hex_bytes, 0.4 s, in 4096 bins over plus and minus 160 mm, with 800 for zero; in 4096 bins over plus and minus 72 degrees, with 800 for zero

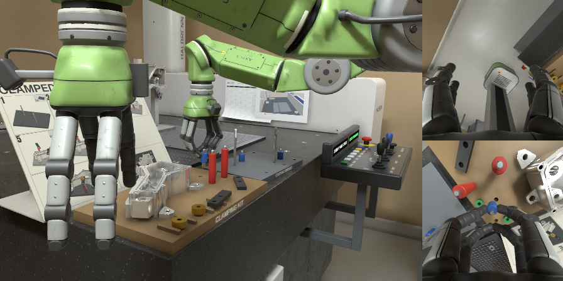R -24 222 935, 0 100 1, -87 0 -49, 12, tips 18 -14 146, 18 14 146, -18 5 143, -18 -5 143. L -108 133 343, 0 100 0, -9 0 100, 126, tips 18 74 147, 18 -74 147, -18 -74 147, -18 74 147. Base. Camera 1157, 0 20 98, 100 -2 0

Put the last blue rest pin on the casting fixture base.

8253DD7417FD80A5F9FFE8008008008008008008008008008008008007FE8047FF800800800000800800800800800800800800800800800800800800800
